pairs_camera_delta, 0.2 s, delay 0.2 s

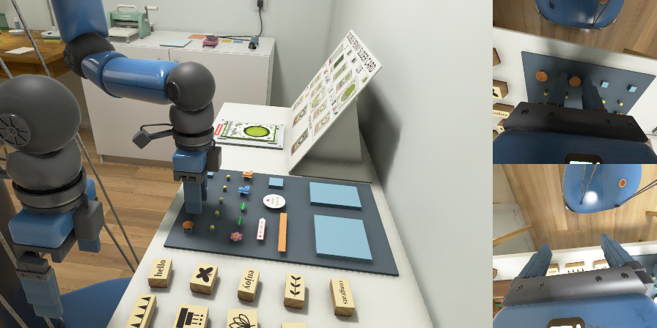R -228 141 440, -12 85 52, 6 -51 86, 94. L -95 70 644, -4 86 52, 13 -51 85, 31. Base. Camera 1226, 4 -86 -52

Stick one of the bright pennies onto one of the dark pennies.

R: position x=+0 y=+0 z=+0 | L: position x=+0 y=+0 z=+0 grip=-18 | base forward=+0 left=+0 turn_left=+0.0
